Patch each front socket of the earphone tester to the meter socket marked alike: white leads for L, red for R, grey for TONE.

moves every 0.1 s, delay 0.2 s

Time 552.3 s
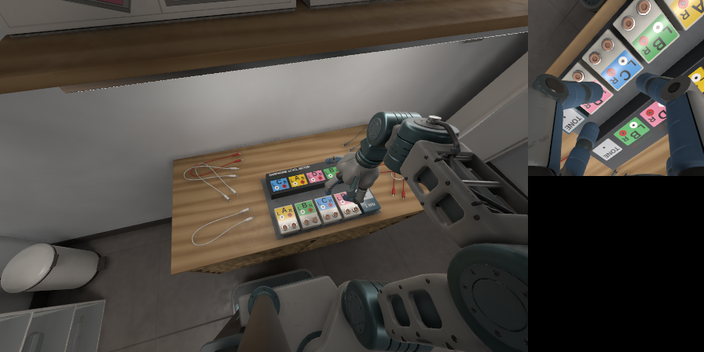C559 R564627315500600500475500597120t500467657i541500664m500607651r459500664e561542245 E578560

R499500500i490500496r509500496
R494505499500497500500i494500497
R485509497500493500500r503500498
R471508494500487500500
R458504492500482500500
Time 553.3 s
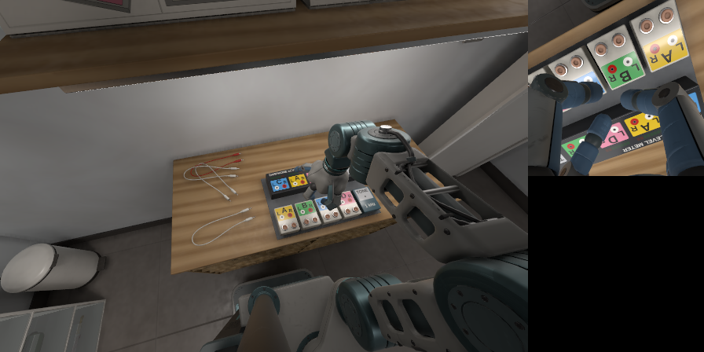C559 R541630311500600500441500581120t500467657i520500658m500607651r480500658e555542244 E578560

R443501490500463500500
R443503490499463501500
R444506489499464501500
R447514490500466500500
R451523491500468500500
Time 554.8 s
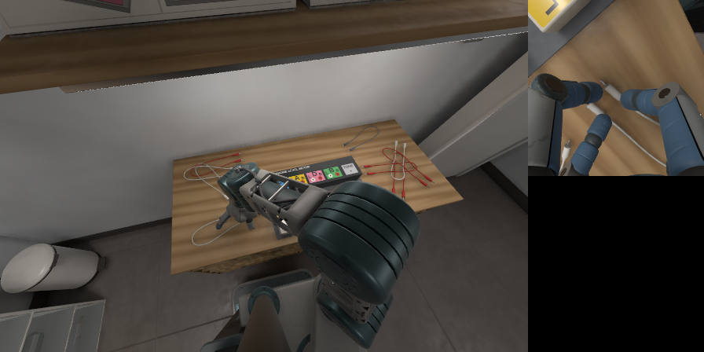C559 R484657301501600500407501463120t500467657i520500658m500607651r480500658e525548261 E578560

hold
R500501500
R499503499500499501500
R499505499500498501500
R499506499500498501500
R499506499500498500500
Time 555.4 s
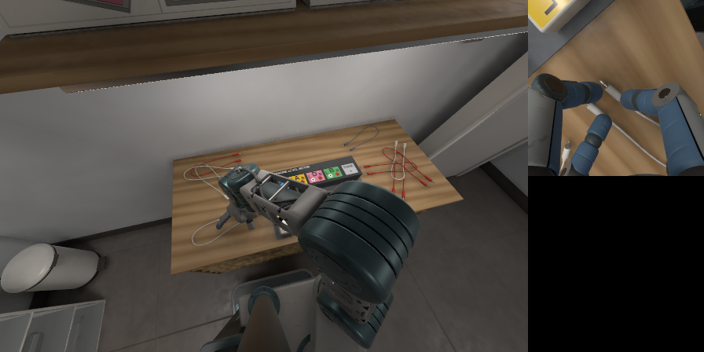C559 R484657301500600500407500463120t500467657i520500658m500607651r480500658e525548261 E578560

R499506500
R499505500500499500500
R500505500
R501505500
R500505500
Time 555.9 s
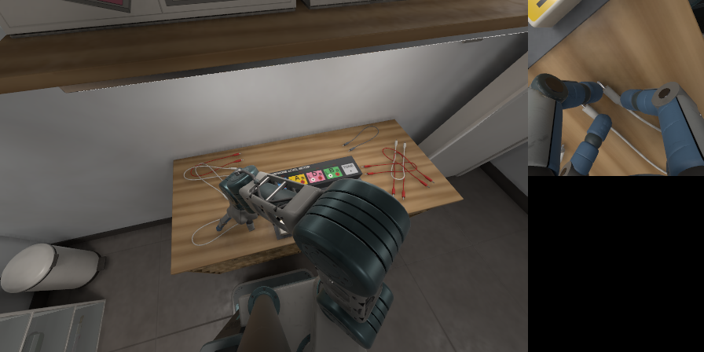C559 R484661300500600500408500460120t500467657i520500658m500607651r480500658e524549262 E578560

R500504500
R500504499
R500504499
R500505500
R500505500
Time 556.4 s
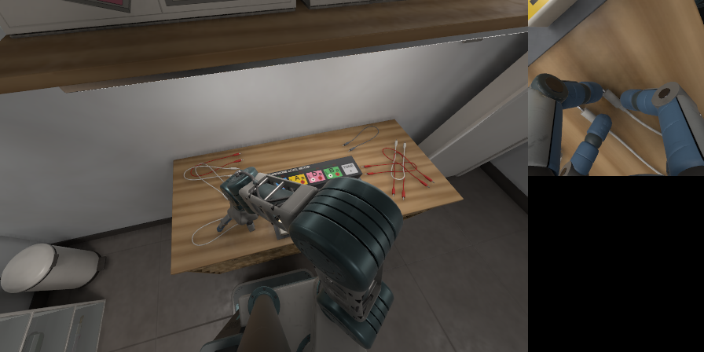C559 R484663300500600500408500460120t500467657i520500658m500607651r480500658e523550263 E578560

R500504500
R500504500
R500505500
R500505500
R500504500
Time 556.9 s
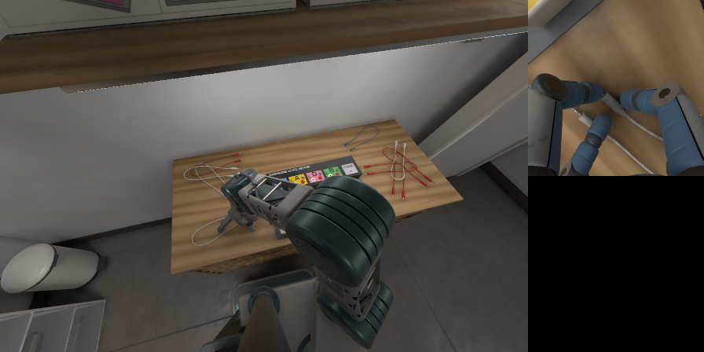C559 R484665300500600500408500460120t500467657i520500658m500607651r480500658e522551264 E578560

R500504500t500500501
R500505500t500500501
R500500500
Rt500500501
Rt500499501
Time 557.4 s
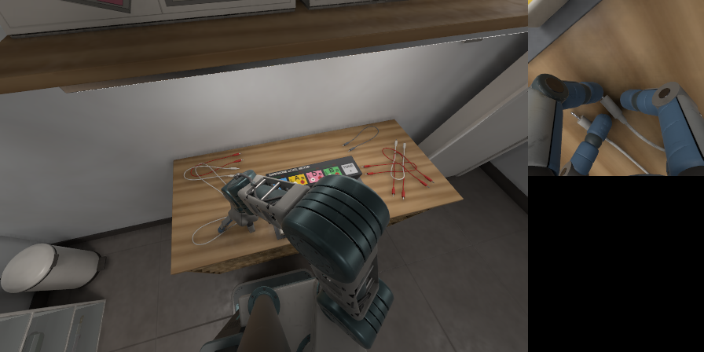C559 R484667301500600500408500460120t500468657i520500657m500607651r480500657e521551265 E578560

hold
Rt500498500
hold
Rt500498499
Rt500499499i492500500r508500500
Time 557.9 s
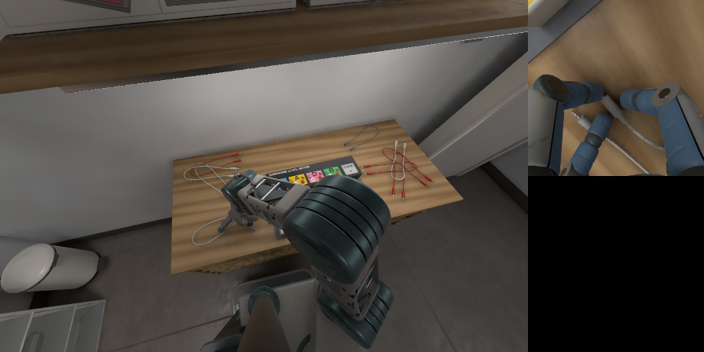C559 R484667300500600500408500460120t500468658i520500657m500607651r480500657e521551265 E578560

hold
Rt500501500i492500500r508500500
Rt500501501i492500499r508500498
Rt500502502i492500499r511500497
Rt500502502i491500498r511500496
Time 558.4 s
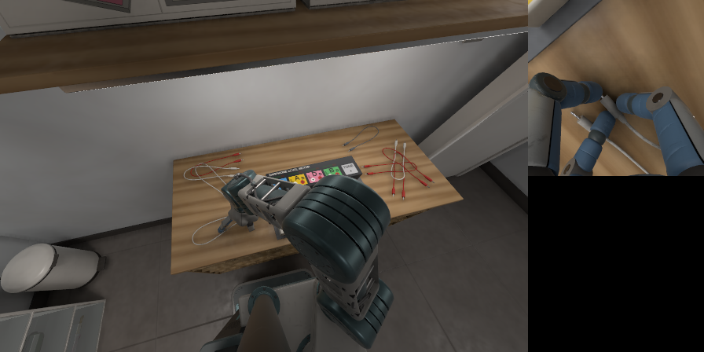C559 R484667300500600500408500460121t500467657i514500658m500607651r486500658e521551265 E578560

R500501500i488500496r512500495
Ri484500492r515500493
Rt500501499i483500491r517500491
Rt500500497
hold
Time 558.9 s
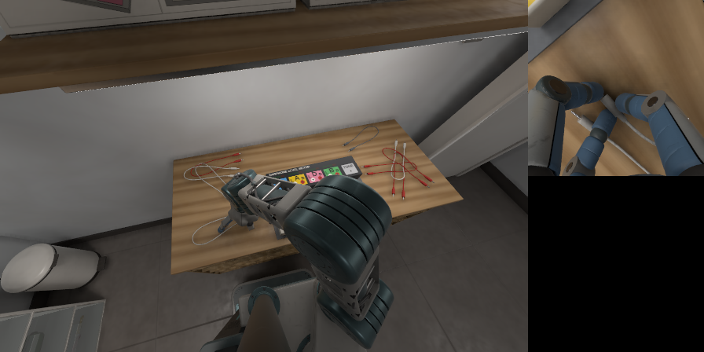C559 R484666300500600500408500460120t500468659i512500660m500607651r488500659e521551265 E578560

Rt500499499i495500496r506500496
Ri494500496r509500495
R500501500r511500494
R500497500500496500500i489500494r515500492
R500492500500491500500i486500492r517500490
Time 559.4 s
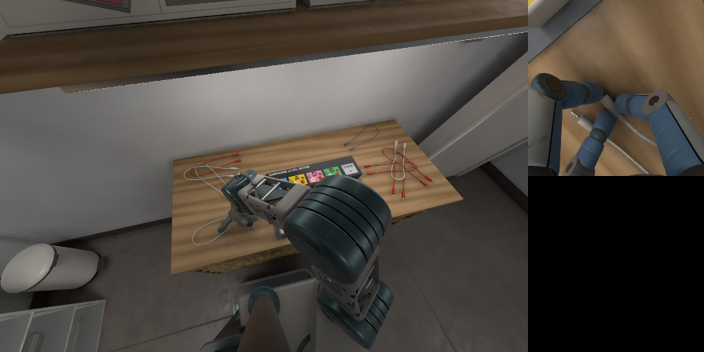C559 R484667300500600500408500460120t500467657i513500659m500607651r487500659e521551265 E578560

R500489500500484500500i483500490r517500490
R500489499500478500500
R500494500500475500500
R500498500500477500500
R500499500500486500500
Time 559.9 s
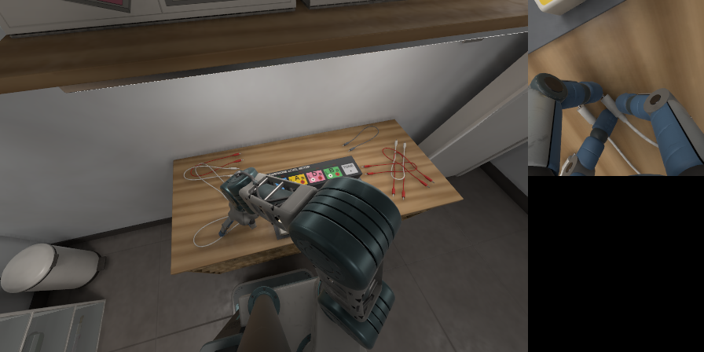C559 R484663300500600500419500441121t500467657i513500658m500607651r489500658e523550263 E578560

hold
R500500500
hold
hold
Ri490500496m500488506r507500497
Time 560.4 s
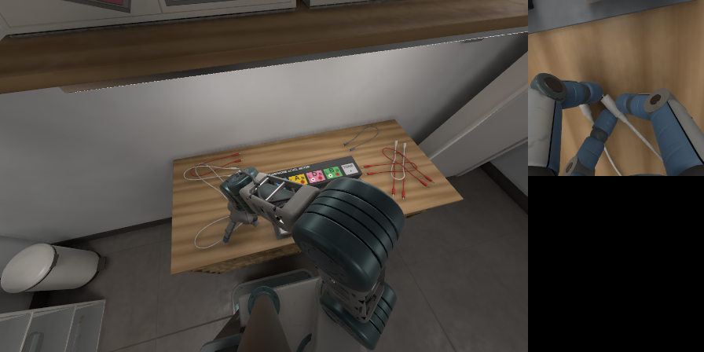C559 R484662300500600500434500425121t500467657i513500658m500607651r489500658e524550263 E578560

Ri486500493m500489505r510500495
Ri484500492m500481509r514500493
Ri483500490m500481507r517500490
Ri483500490m500480506
Rm500480505
Rm500480504r517500490
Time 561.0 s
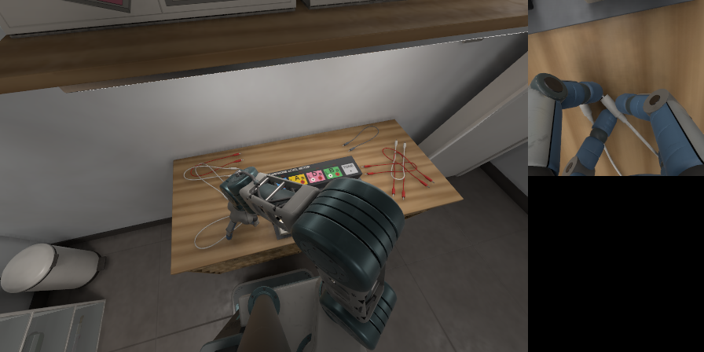C559 R484662300500600500434500425103t500467657i513500659m500589659r488500658e524550263 E578560

Rm500480502
Rm500480501
Rm500480500
hold
hold
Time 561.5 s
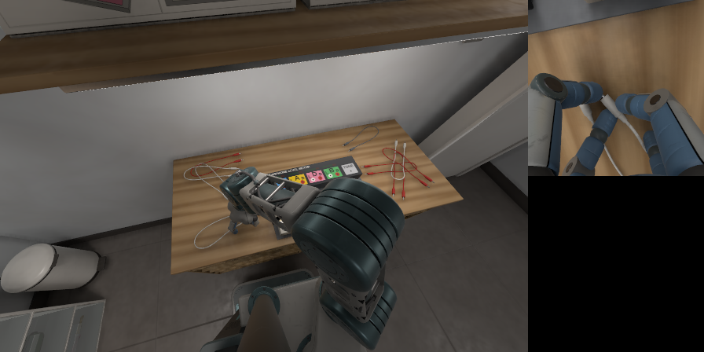C559 R484662300500600500434500425075t500467657i513500658m500561664r488500658e524550263 E578560

Ri491500495m500495498r507500496
Ri486500493m500480496r511500494
Ri484500492m500481497r515500492
Ri483500491r517500491
Ri483500490m500486497r517500490
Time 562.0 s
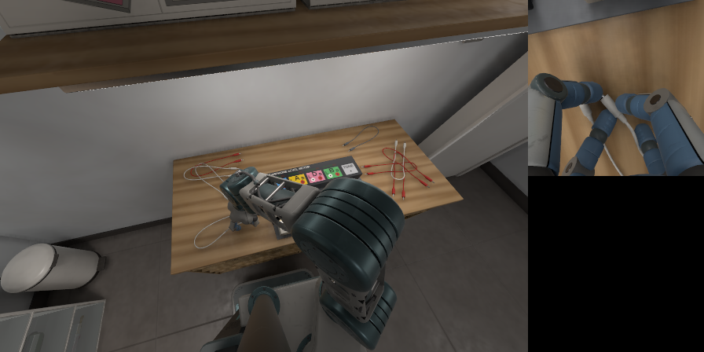C559 R484662300500600500434500425058t500467657i513500658m500544663r488500658e524550263 E578560

Rm500486497
Rm500486496r517500490
hold
hold
Ri492500497m500491498r508500497
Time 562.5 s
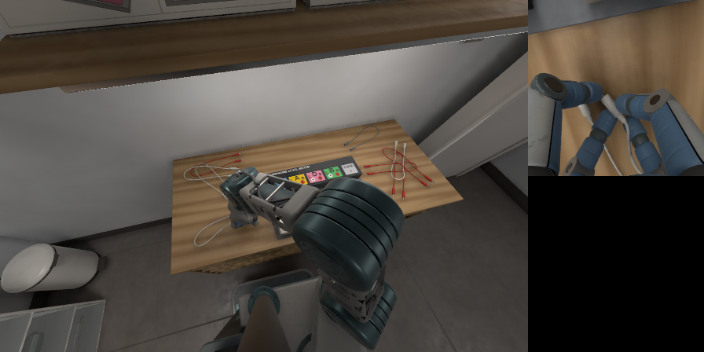C559 R484662300500600500434500425038t500467657i512500658m500524660r488500658e524550263 E578560

Ri487500494r512500495
Ri484500492r515500493
Ri483500490m500494498r517500490
Ri483500490m500492496
Rm500490495
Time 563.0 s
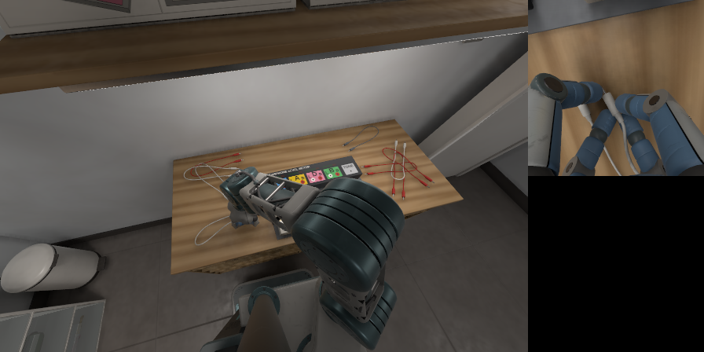C559 R484662300500600500434500425031t500467657i512500659m500517659r487500659e524550263 E578560

hold
hold
hold
Rt500512503i492500496m500498500r509500496
Ri488500494m500497500r514500493
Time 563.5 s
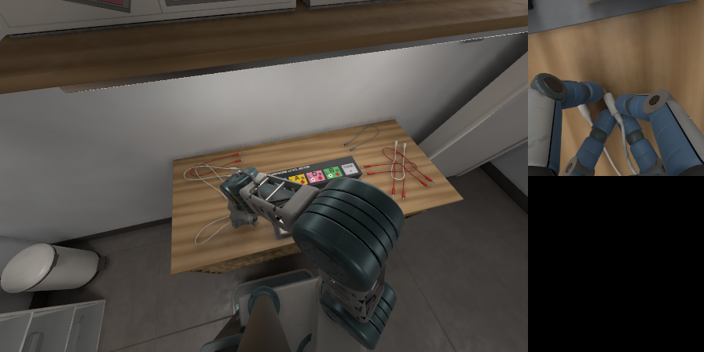C559 R484662300500600500434500425029t500467657i512500658m500515658r487500658e524550263 E578560

Rt500514500i484500491m500496499r517500490
Rt500511497i483500490m500493497
Rt500511497m500492496
Rt500514495m500491495r517500490
hold
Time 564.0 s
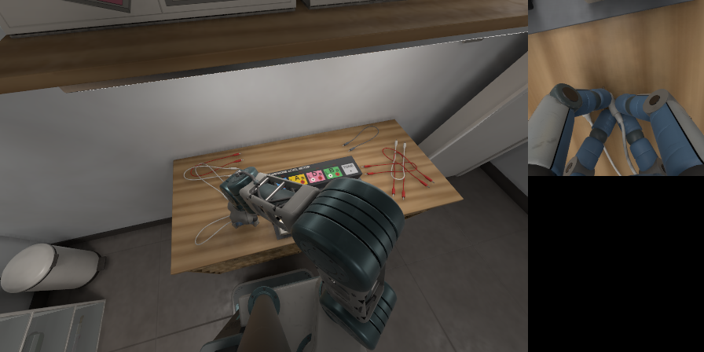C559 R484662300500600500434500425015t500481659i512500658m500515659r488500658e524550263 E578560

Rt500503498i495500497m500499499r506500497
Rt500505497i491500495r510500495
Rt500507497i487500494m500498499r515500493
Rt500509495i485500492m500496498r516500491
Rt500511495i484500492m500495498r517500491
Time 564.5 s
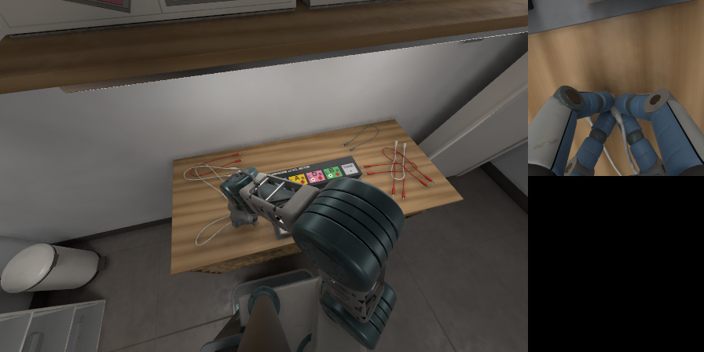C559 R484662300500600500434500425013t500484658i513500658m500515658r487500658e524550263 E578560

Rt500512494i483500490m500493497r517500490
Ri482500489m500482490r519500489
Rt500522486i466500475m500467477r534500475
Rt500530478i455500461m500456463r545500460
Ri456500461
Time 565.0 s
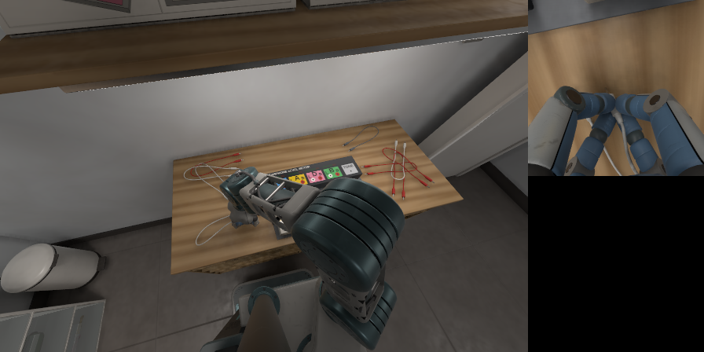C559 R484662300500600500434500425010t500486657i512500658m500514658r488500658e524550263 E578560

Rm500458464
Rt500528480
R500499500
R500496500
R500492500
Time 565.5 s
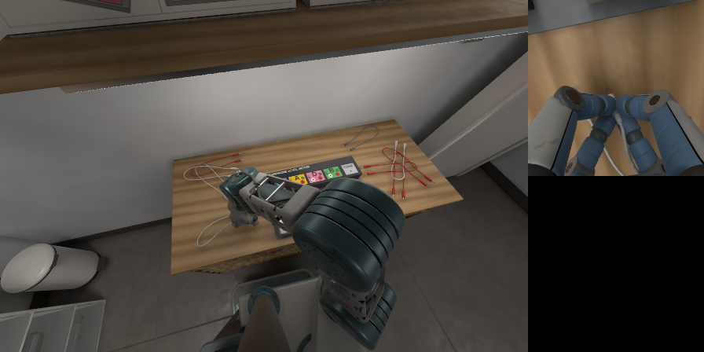C559 R484662300500600500434500425006t500488656i511500658m500513657r488500658e524550263 E578560

R500487499
R500485500
R500484500
R500484500
R500484500
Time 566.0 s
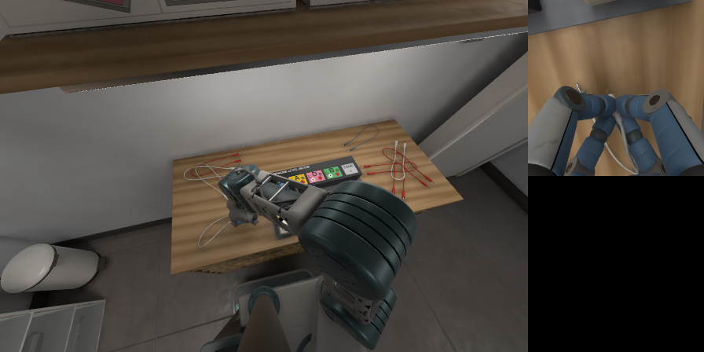C559 R484657300500600500434500425005t500488655i511500658m500513657r488500658e526549261 E578560

R500487500
hold
hold
hold
hold
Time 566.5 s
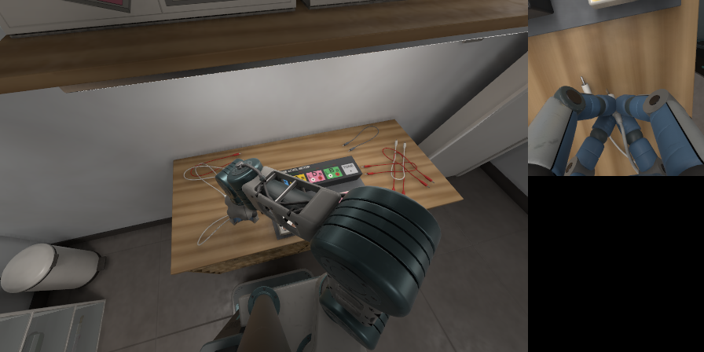C559 R484651300500600500434500425005t500488655i511500658m500513657r488500658e528547259 E578560

hold
hold
R508493501499500502500
R516485502497500504500
R527478503495501506500
R533475504493502509500
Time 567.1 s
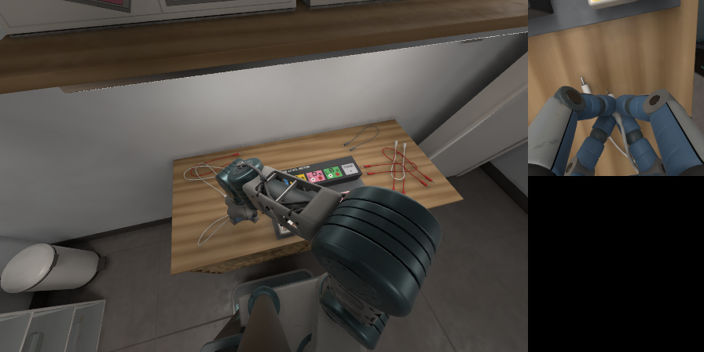C559 R485650300499600499434499425005t500488655i511500658m500513657r488500658e530547258 E578560

R541477505491502511500
R547483505490502513500
R550491506489502514500
R551496506488502514500
R551499507488502514500
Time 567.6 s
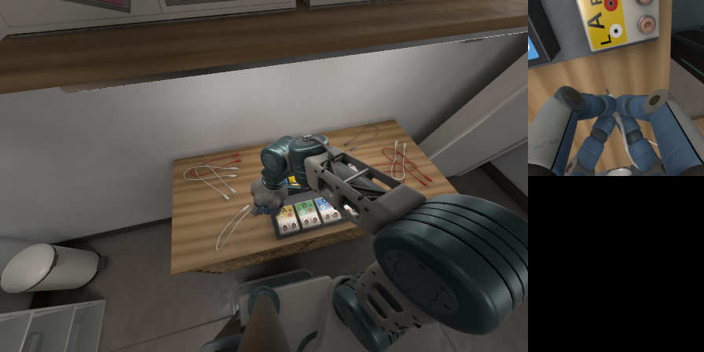C559 R502639302482598487434479428005t500488655i511500658m500513657r488500658e548545256 E578560

R551501507489502513500
R550504506490502511500
R547508505492501509500
R536515503495501506500
R522522502
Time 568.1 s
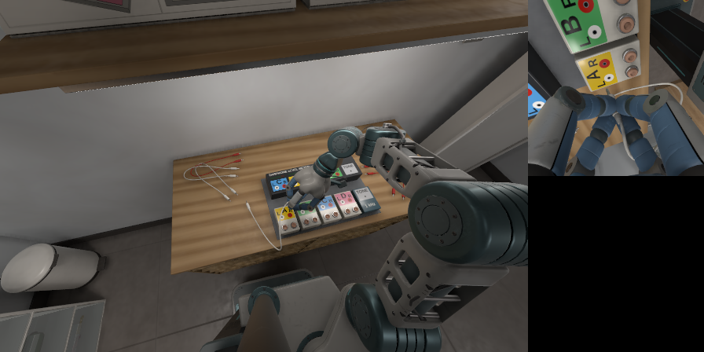C559 R528638305460587471439451437005t500488655i511500658m500512657r488500658e565550267 E578560

R510522501
R503518500
R500510500
hold
hold
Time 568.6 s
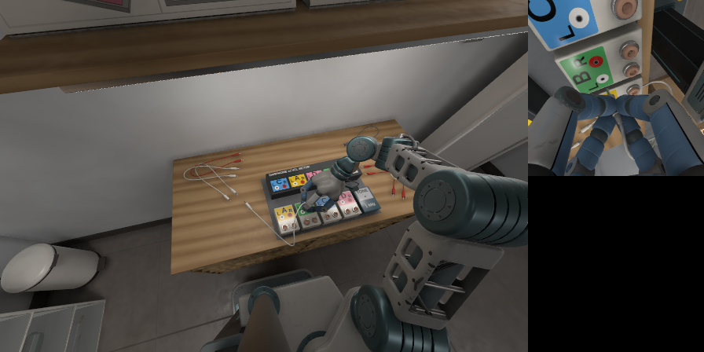C559 R539647306455583467442445440005t500488655i511500658m500512657r488500658e573556272 E578560

hold
hold
R500501500
R499503500500500501500
R499504500
R500504500
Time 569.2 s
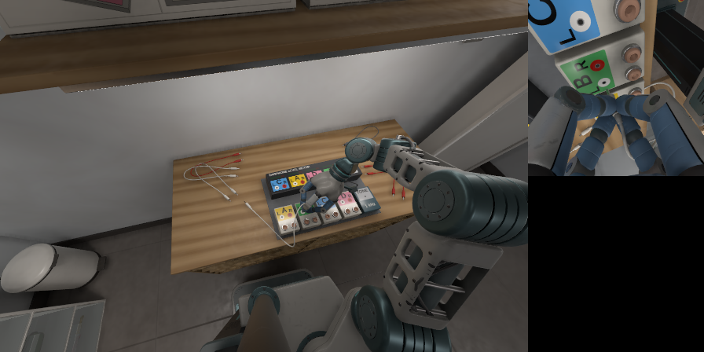C559 R539648306455583467441445440005t500488655i511500658m500512657r488500658e573557272 E578560

R500505500
R500505499
R500505499
R500505500
R500505500
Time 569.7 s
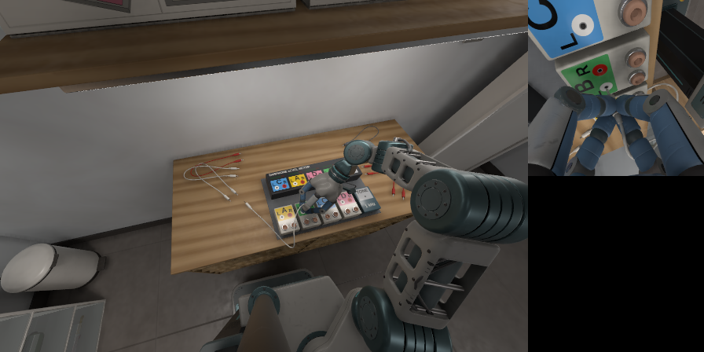C559 R539651306455583467442445440005t500488655i511500658m500512657r488500658e573558273 E578560

R500506500
R500506500
R499507500
R500507500
R500509500
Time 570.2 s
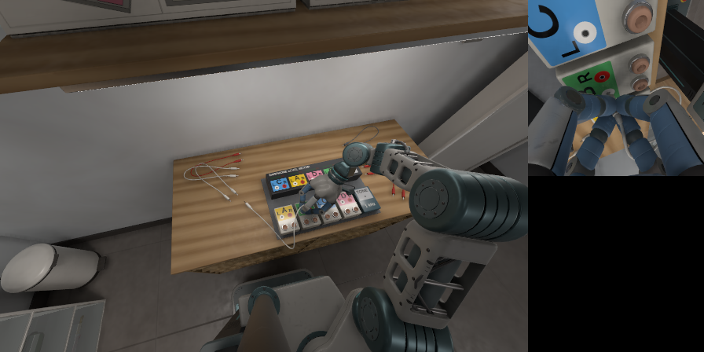C559 R539653306454583467442445440005t500488655i511500658m500513657r488500658e574559274 E578560

R500510500500500500500
R500511500
R500508500
hold
R500505500
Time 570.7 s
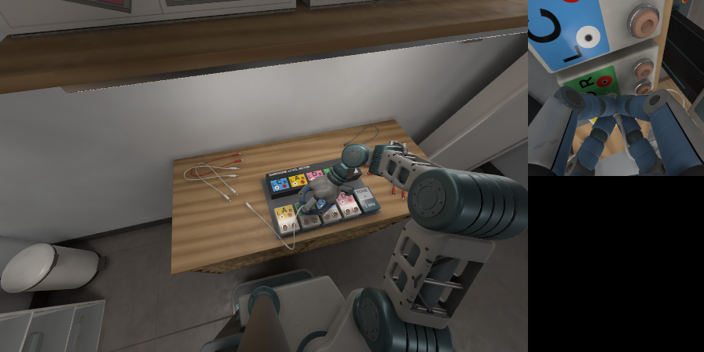C559 R539655306454583468443445439005t500489655i511500657m500513657r488500658e574559275 E578560

R500503500
R500500500
hold
R500500500
hold
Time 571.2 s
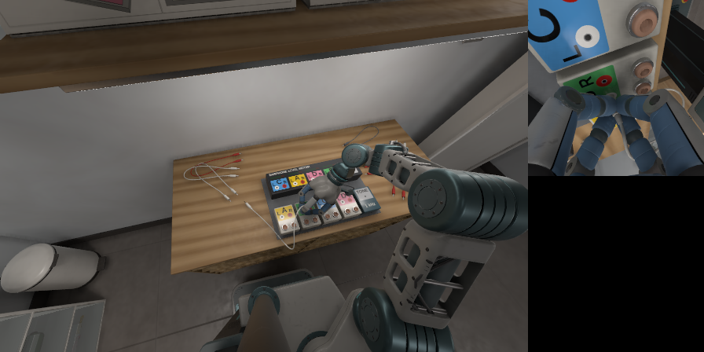C559 R539654306455583467442445440005t500488655i511500658m500513657r488500658e574559275 E578560

hold
Rt500526482i457500463m500459465r543500462
Rt500517489i469500476m500470478r531500476
R500499500t500500498i494500493m500493494r507500493
Rt500489502i511500499m500509500r490500499
Rt500488502i513500500m500512501r488500500
R501499500t500488503i513500501m500512502r487500501
Rt500495501i507500501m500507501r493500501
Rt500500501i501500500m500501500r498500500
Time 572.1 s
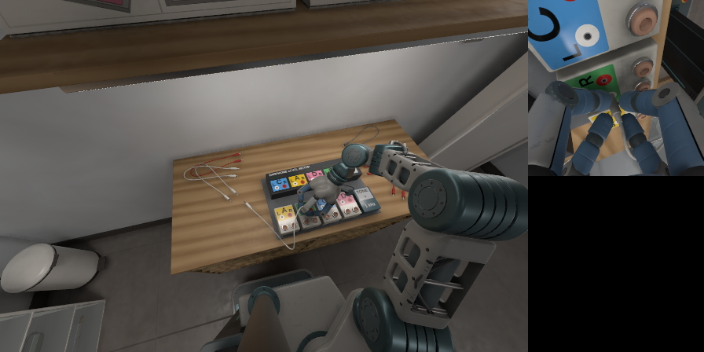C559 R539654306454583468442445440024t500478657i520500657m500521657r480500657e574559275 E578560

Rr501500500
Ri499500500
R500497499
R500489499t500499500
R500478500
R500464501
R496456500501498500500
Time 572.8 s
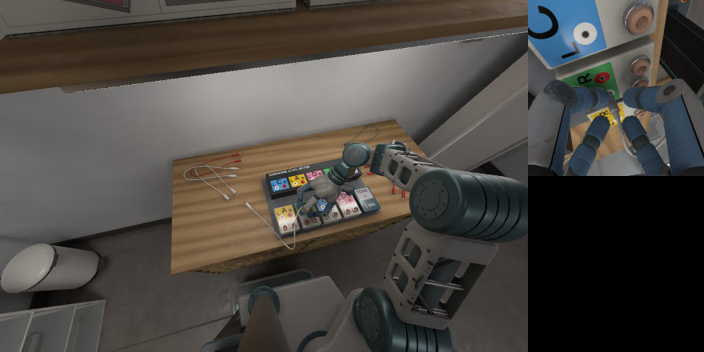C559 R539652306454583467442445440028t500476658i524500657m500524657r476500657e574558274 E578560

R485456501506491500500
R472463503512483500500
R457477505517475500500
R448490506519470499500
R446497506520467498500e467492488
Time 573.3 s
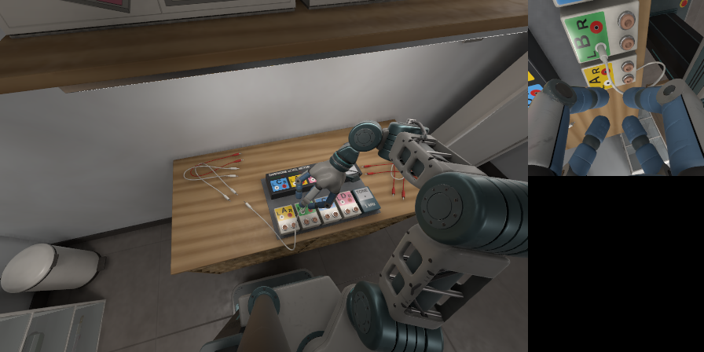C559 R533632307459586471450452428029t500476658i524500657m500524657r476500657e568552268 E578560

R448500506520465497500
R450502505519464496500
R452506505517464495500
R454516505516464494500
R460523505514466494500
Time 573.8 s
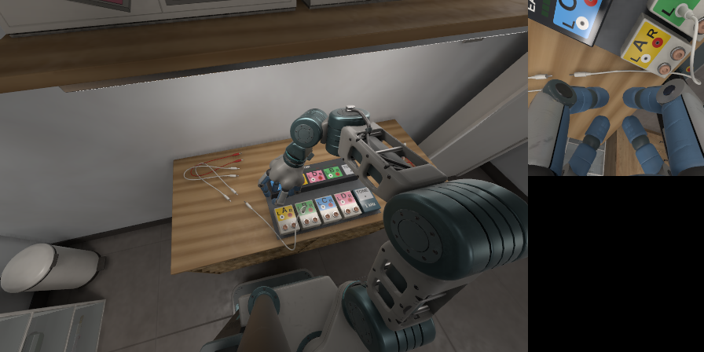C559 R507630311477596483502483402029t500476658i524500657m500524657r476500657e552549263 E578560

R475520503509477495500
R488514501505488497500
R495510501503493498500
R496510500503494498500
R495510501502494498500
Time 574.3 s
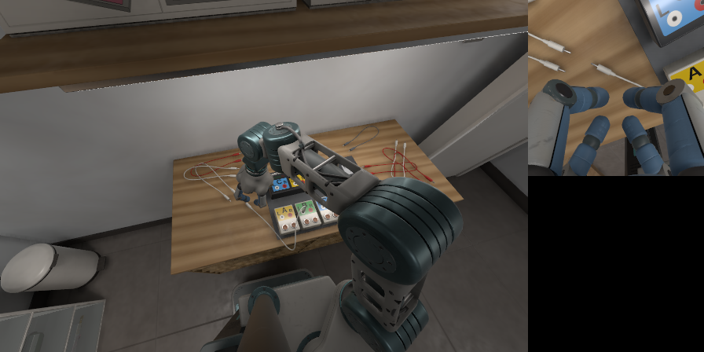C559 R491639313492599493547498412029t500476658i524500657m500524657r476500657e539551264 E578560

R496510500502494499500
R496509500502494499500
R497508505502494498500e498512502
R496508506502494498500e503533501
R495510501502494499500
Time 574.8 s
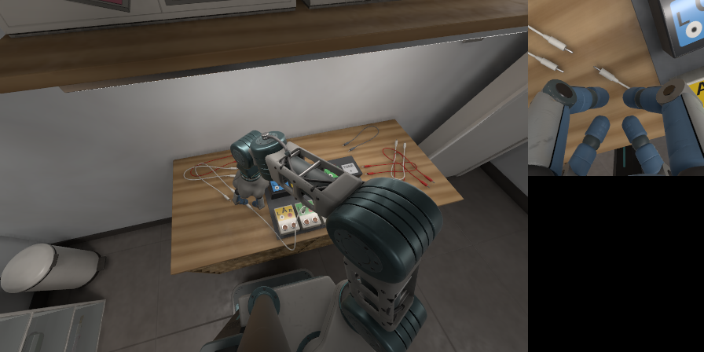C559 R488644313495600496557500418029t500476658i524500657m500524657r476500657e536553265 E578560

R494510497501495500500
R493509498501496499500
R499510498501497499500
R502510497502497499500
R500510499502497499500e500587488
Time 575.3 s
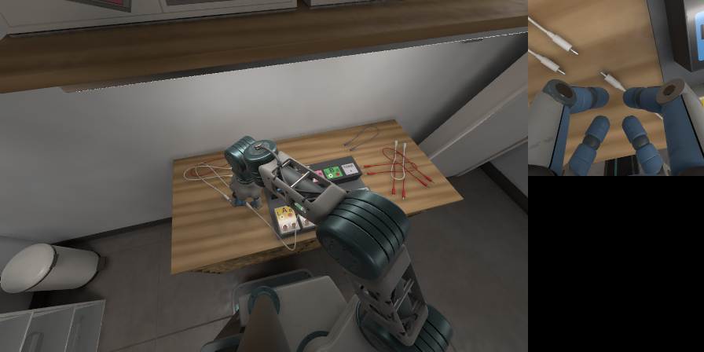C560 R486649314498600498565500424029t500476658i524500657m500524657r476500657e536564265 E578560

R498510500502496498500
R499511499502496499500
R500513499501497499500
R499513501
R500514500
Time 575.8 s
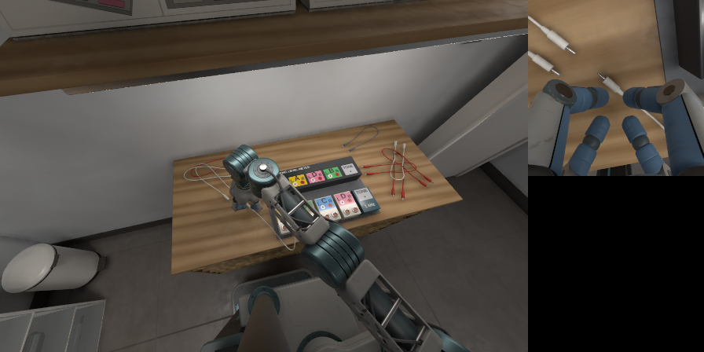C559 R486655313500600500569500428029t500476658i524500657m500524657r476500657e535597261 E578560

R500507500
hold
hold
hold
Rt500491500i496500501m500510500r504500500
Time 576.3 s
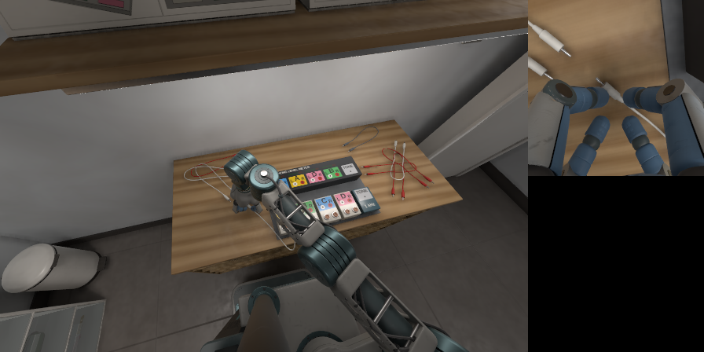C559 R486659313500600500570500428029t500476658i524500657m500524657r476500657e534604262 E578560

Rm500511501
Ri497500500m500519504r503500500
Rm500519504
Rm500519503
Rm500520501
Rm500520500
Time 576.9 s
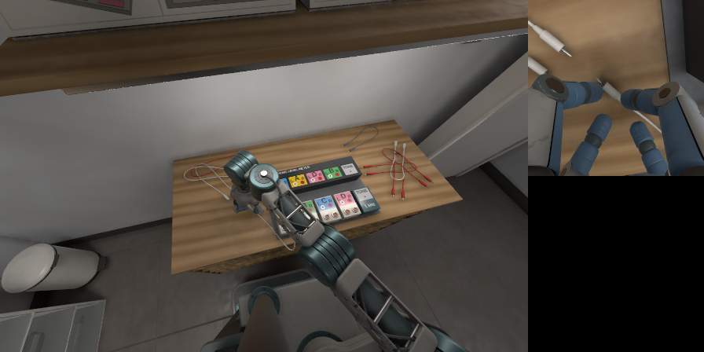C559 R485659313500600500570500428054t500467658i520500657m500541660r480500657e534604262 E578560

Rm500520499
Rm500520498
Rm500520497
Rm500520495
Rm500517495
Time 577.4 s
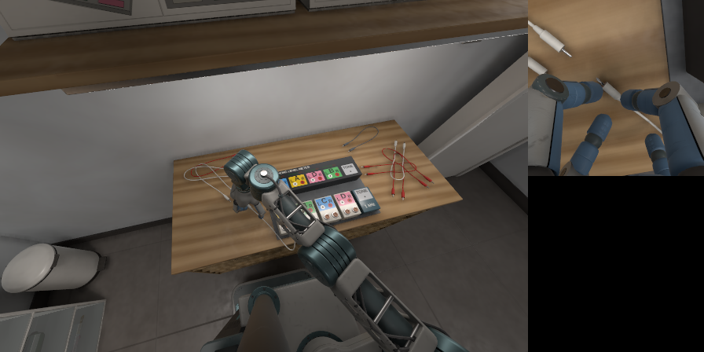C559 R485659313500600500570500428083t500467658i520500657m500569661r480500657e534604262 E578560

Rm500513496
R500503501m500509498
R500509501500498500500m500507498e502505504
R500512501m500506498
R501512501m500506498
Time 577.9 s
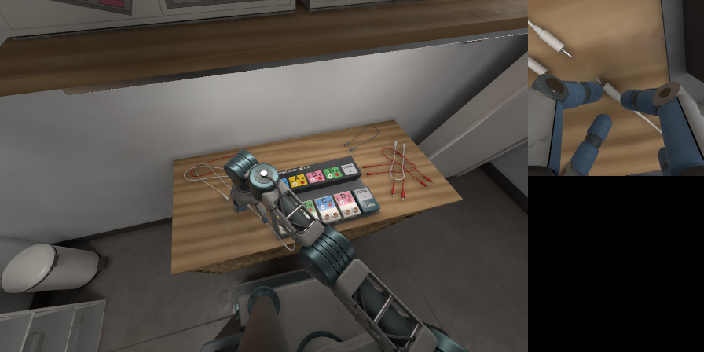C559 R485660314500600500570500428107t500467658i520500657m500593655r480500657e534604262 E578560

R500510500500499500500m500505498
R500509500m500505499e502506504
R500508500m500505498e503505505
R500506500m500505498
R500505499m500504498
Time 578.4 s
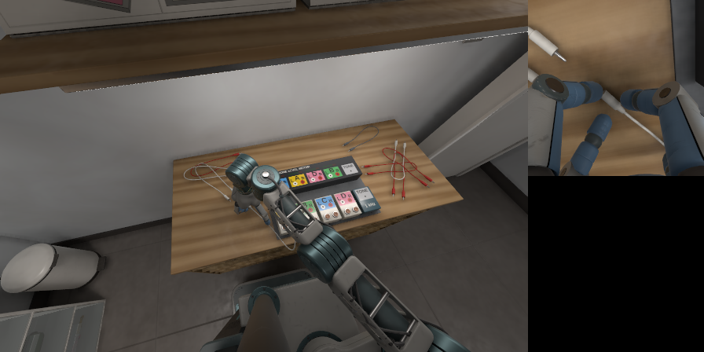C559 R486665314500600500571500430115t500467658i520500657m500601653r480500657e535609264 E578560

R500504500
Rt500501499
hold
hold
R501501499i496500500r504500500
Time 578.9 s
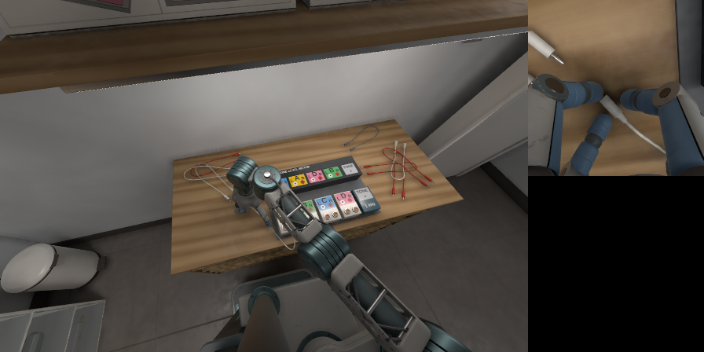C559 R485667314500600500571500430119t500468657i520500657m500606651r480500657e535611264 E578560

Rt500499501i492500500r508500500
Rt500499502r508500500
Rt500498502i491500499r508500500
Rt500498502i492500498r509500498
Ri490500498r511500497
R500502500t500499500i489500497r513500495
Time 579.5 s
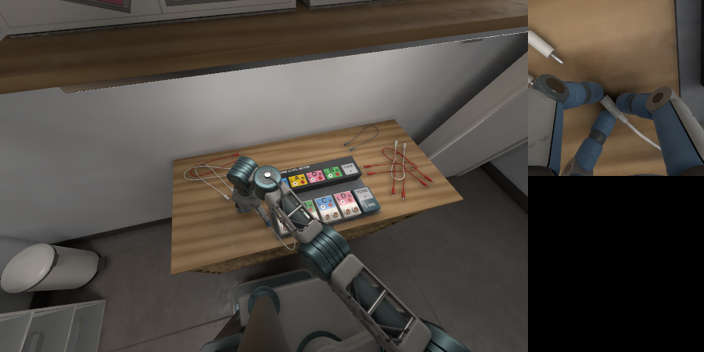C559 R486667314500600500571500430119t500468658i514500658m500606651r486500658e536611264 E578560

Rt500500499i488500496r515500493
Rt500502497i484500492r517500490
Rt500503496i483500490
hold
hold
